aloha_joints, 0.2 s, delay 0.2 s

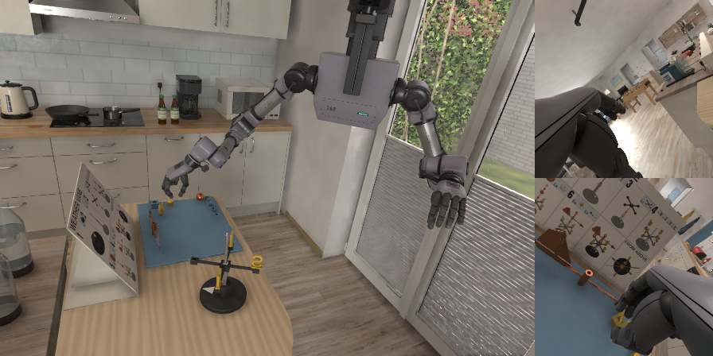R joints -14 42 101 4 -69 65, 392 -564 128, -4 -7 -100, 65 -76 3, 20, tips 15 30 124, 22 65 125, 5 65 125, -11 40 66, -27 38 59. L joints -8 32 133 20 -50 15, 499 313 332, 54 -9 -84, -82 16 -54, 96, tips 15 12 123, 26 -105 124, 5 -106 125, -16 -106 122, -40 -102 103. Torso joints 670. Base. Camera 1372 87 765, -87 -25 -42, -33 94 11
[-0.140, 0.555, 2.323, 0.344, -0.874, 0.260, 1.00, 0.015, 0.012, 0.123, 0.026, -0.105, 0.124, 0.005, -0.106, 0.125, -0.016, -0.106, 0.122, -0.040, -0.102, 0.103, -0.250, 0.732, 1.771, 0.070, -1.202, 1.130, 0.21, 0.015, 0.030, 0.124, 0.022, 0.065, 0.125, 0.005, 0.065, 0.125, -0.011, 0.040, 0.066, -0.027, 0.038, 0.059, 0.670, 0.000, 0.000, 0.000]

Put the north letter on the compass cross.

[-0.140, 0.556, 2.323, 0.344, -0.874, 0.261, 1.00, 0.015, 0.012, 0.123, 0.026, -0.105, 0.124, 0.005, -0.106, 0.125, -0.016, -0.106, 0.122, -0.040, -0.102, 0.103, -0.079, 0.669, 1.495, -0.052, -1.282, 1.431, 0.21, 0.015, 0.030, 0.124, 0.022, 0.065, 0.125, 0.005, 0.065, 0.125, -0.011, 0.040, 0.065, -0.027, 0.037, 0.059, 0.670, 0.000, 0.000, 0.000]
